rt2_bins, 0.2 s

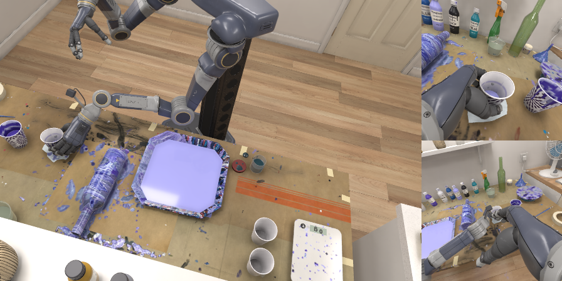R 449 -59 1066, -17 68 -72, 97 26 1, 96, tips 15 -12 123, 21 106 124, 4 106 125, -13 107 122, -28 104 102. L 695 89 829, 72 -34 -60, -44 -90 -2, 48, tips 15 -15 124, 21 -78 125, 4 -78 125, -12 -76 121, -27 -73 109. Camera 625 857 1784, -38 -44 -81, -84 52 12

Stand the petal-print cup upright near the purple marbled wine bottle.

0 128 128 128 128 128 128 0 128 128 128 128 128 128 128 128 128 128 128 128 128 128 128 128 128 128 128 128 128 125 128 136 129 128 121 129 128 123 129 128 122 129 128 123 129
